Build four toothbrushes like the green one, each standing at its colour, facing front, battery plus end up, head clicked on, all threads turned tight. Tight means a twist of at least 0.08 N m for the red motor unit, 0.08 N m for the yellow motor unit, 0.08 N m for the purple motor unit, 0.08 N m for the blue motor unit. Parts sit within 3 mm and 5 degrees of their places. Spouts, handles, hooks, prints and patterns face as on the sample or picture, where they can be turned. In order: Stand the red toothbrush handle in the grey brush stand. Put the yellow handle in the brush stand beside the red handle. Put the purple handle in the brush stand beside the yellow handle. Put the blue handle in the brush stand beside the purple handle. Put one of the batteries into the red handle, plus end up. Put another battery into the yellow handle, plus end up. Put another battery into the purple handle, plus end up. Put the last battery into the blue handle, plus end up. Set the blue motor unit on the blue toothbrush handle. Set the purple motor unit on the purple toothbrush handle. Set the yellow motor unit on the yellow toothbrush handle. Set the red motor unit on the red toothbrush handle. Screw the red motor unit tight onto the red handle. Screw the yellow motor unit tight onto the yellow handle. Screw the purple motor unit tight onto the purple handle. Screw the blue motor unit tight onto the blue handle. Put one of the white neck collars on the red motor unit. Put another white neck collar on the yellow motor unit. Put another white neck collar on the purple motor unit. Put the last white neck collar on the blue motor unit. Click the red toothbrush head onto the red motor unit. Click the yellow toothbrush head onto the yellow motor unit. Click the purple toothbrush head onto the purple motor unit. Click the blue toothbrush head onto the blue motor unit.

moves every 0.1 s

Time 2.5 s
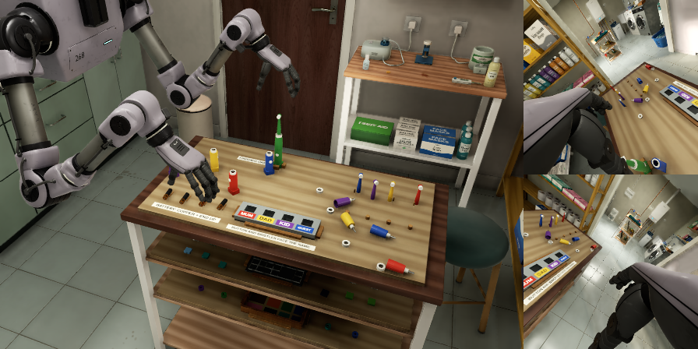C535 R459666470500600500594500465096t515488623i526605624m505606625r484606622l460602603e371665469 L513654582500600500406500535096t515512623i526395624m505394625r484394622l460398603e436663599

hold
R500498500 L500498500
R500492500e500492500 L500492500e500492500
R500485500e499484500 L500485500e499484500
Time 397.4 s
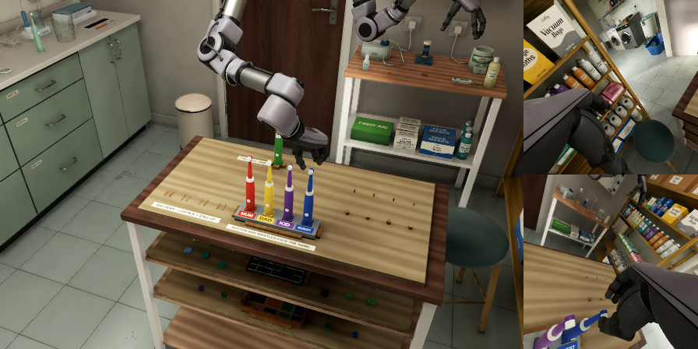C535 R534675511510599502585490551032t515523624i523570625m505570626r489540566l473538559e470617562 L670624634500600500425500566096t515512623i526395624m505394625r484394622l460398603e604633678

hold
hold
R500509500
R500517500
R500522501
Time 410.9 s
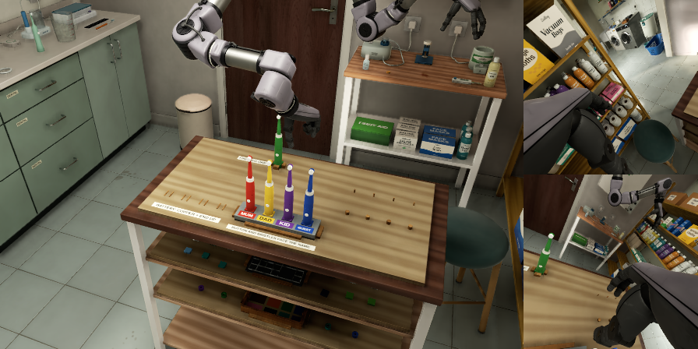C535 R528664529509600504574491567066t515506624i524588625m505588625r489540566l473538559e453606563 L670624634500600500425500566096t515512623i526395624m505394625r484394622l460398603e604633678

R486490539
R488494532
R493499520
R497502509
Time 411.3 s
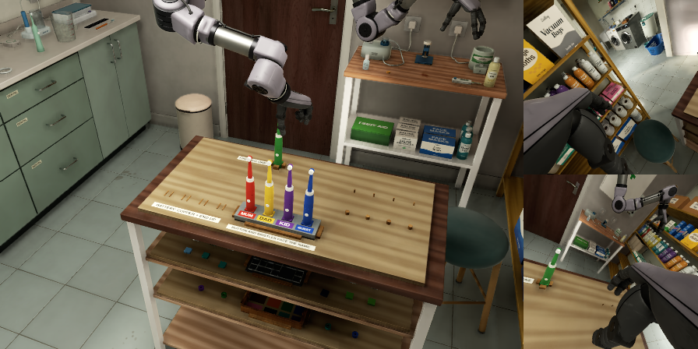C535 R524662540509600504574491567070t515505624i524589625m505589625r489540566l473538559e441585559 L670624634500600500425500566096t515512623i526395624m505394625r484394622l460398603e604633678

hold
hold
R500501499
hold
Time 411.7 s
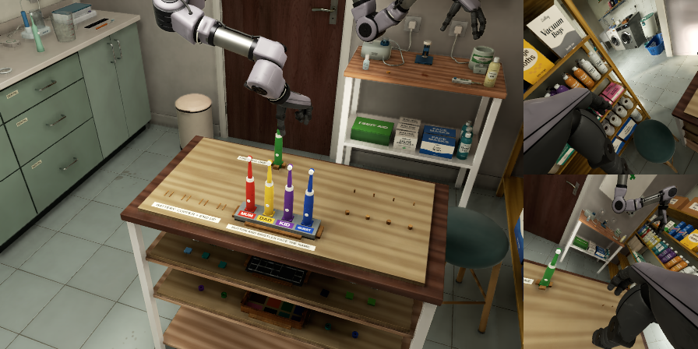C535 R524663540509599504574490567070t515505624i524589625m505589625r489540566l473538559e441585559 L670624634500600500425500566096t515512623i526395624m505394625r484394622l460398603e604633678

hold
hold
hold
hold
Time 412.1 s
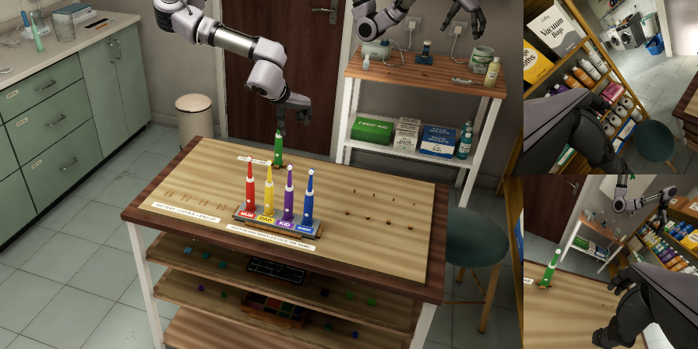C535 R524663540509599504574490567070t515505624i524589625m505589625r489540566l473538559e441586560 L670624634500600500425500566096t515512623i526395624m505394625r484394622l460398603e604633678

hold
hold
hold
hold
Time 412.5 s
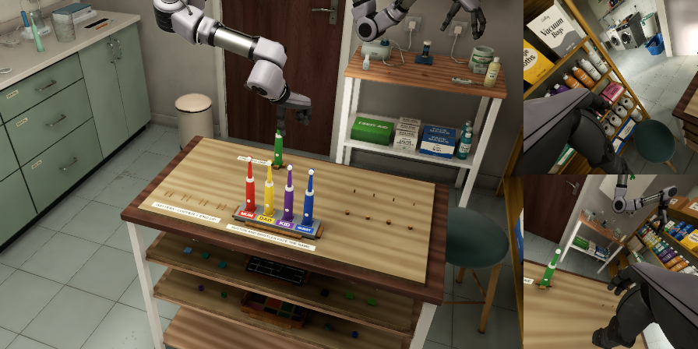C535 R524663540509599504574490567070t515505624i524589625m505589625r489540566l473538559e441586560 L670624634500600500425500566096t515512623i526395624m505394625r484394622l460398603e604633678

done
